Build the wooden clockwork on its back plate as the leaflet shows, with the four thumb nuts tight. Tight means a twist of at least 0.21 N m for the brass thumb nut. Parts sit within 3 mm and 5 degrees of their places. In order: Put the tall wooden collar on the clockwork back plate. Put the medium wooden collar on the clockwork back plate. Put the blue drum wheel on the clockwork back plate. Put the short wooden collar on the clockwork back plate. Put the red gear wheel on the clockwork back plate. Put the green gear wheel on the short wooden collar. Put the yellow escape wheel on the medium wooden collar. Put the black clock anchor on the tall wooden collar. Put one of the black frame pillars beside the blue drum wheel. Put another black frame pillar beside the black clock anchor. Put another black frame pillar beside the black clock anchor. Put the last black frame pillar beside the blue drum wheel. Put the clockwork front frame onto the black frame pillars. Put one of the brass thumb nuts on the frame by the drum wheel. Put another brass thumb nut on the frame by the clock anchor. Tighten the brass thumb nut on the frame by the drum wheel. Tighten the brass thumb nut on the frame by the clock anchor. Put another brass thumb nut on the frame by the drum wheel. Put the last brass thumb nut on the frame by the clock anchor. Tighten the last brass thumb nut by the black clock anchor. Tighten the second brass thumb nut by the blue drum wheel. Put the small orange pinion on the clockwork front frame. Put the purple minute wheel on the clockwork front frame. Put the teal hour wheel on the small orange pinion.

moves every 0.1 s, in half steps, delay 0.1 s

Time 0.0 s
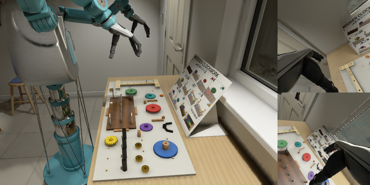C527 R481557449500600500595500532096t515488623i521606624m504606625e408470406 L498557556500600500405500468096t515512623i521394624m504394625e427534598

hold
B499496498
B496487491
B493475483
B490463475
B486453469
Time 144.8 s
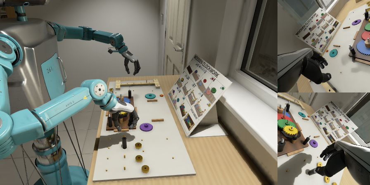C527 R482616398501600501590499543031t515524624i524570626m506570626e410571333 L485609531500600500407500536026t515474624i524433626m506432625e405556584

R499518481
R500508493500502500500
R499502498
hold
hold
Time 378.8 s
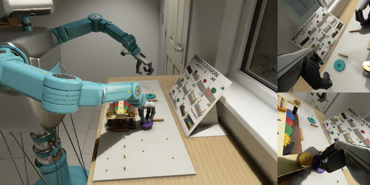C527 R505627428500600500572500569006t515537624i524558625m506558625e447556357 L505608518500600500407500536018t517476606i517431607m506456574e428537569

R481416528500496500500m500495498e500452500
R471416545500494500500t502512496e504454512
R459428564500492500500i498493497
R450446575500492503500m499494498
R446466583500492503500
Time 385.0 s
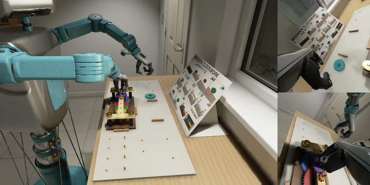C527 R472618479500600500559500581005t515537624i523558625m506557625e458550388 L505608518500600500407500536018t517476606i517431607m506456574e428538569

Rt500499500i500501500m500501500 L502490496500490500500
Rt500499500i500501500m500501500 L507496493500482500500
Rt500498500i500502500m500502500 L509508489500476500500
Rt500498500i500502500m500503500 L512524486500472500500
Rt500493500i500506500m500506500 L514534482500470500500
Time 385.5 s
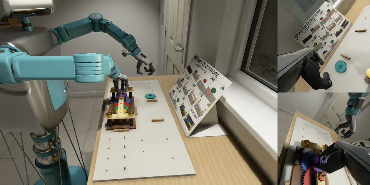C527 R472617479500600500559500581010t515535624i524561625m506559625e458550388 L507609516500600500402500522018t517476606i517431607m506456574e430537567

R500490500t500492500i500506500 L516542481500468500500
R499478498t500492500i500503500 L515548480500468500500
R500464490500504500500t500497500m501502500 L514550482502468499500e534522458
R503456476500508500500t500501500 L513550483502468499500
R504462448500514500500 L511540487500472500500
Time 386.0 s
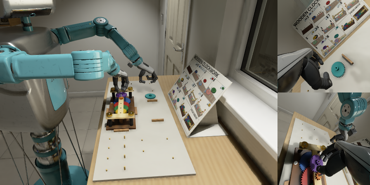C527 R472612477500600500561500579024t515527624i524566625m506565625e458547387 L511621511500600501400500492018t517476606i517431607m506456574e438542558

R506472419500520500500t500501500 L507530490500478500500
R507480407500522500500e477482416 L505522494499484498500
R507488404500520500500e471484418 L502518496499490498500
R507494404500520500500 L502510499
R507496404500520500500
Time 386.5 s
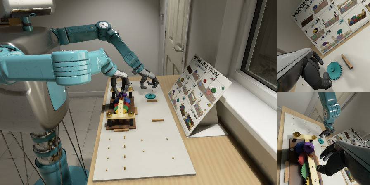C527 R474605452500600501575499566022t515528624i524566625m507565625e450542363 L512628509500600500403500476018t517476606i517431607m506456574e442548551

R506502402498518501500
R507504407498520501500
R506508419498520501500
R503510436498518501500e465504454
R502512459500512500500e477502475
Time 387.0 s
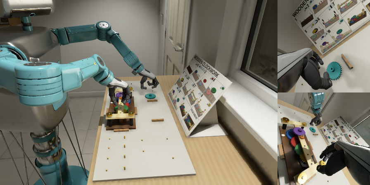C527 R475607429500600500586500551022t515528624i524566625m507565625e438545345 L512628509500600500403500477018t517476606i517431607m506456574e442548551

R503512476500508500500 L500500500
R502508489
hold
hold
hold
hold
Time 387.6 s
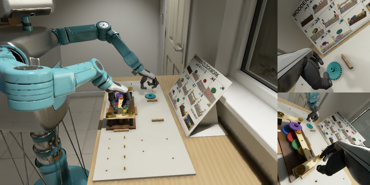C527 R475609425500600500588500548022t515528624i524566625m507565625e436545343 L512628509500600500403500477018t517476606i517431607m506456574e442548551

Lt501502504i499496506m500500504
Lt501511513i500485515m499495522
Lt502524517i502473516m499472543
Lt501530512i505472509m500449543
Lt500525504i506481502m501446527
Lt497513499i505492499m502463507
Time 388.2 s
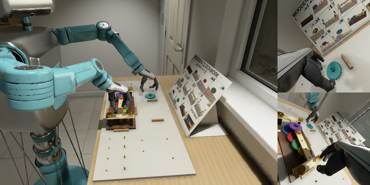C527 R475608426500600500588500548022t515528624i524566625m507565625e436545343 L512628509500600500403500477079t519504624i520399625m505420623e442548551

Lt497505499i503497500m501483501
Lm500494500
Lm500498500
Lt499497501i500507502m500502500
Lt499492501i500513501m500508499
